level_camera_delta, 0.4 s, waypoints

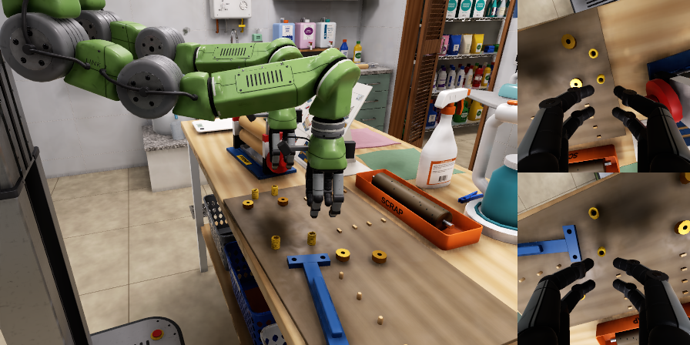R 122 346 616, -1 100 0, -2 0 100, 27, tips 18 -21 147, 18 21 146, -18 22 146, -18 -21 146. L 53 340 843, -1 100 0, -7 0 100, 27, tips 18 21 147, 18 -22 147, -18 -21 146, -18 21 147. Base. Camera 443, -1 40 91, 100 1 0

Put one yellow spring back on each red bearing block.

R498551496500498499501i500500500m500500500r500500500 L503558493498504499501i500500500m500500500r500500500 B500500500
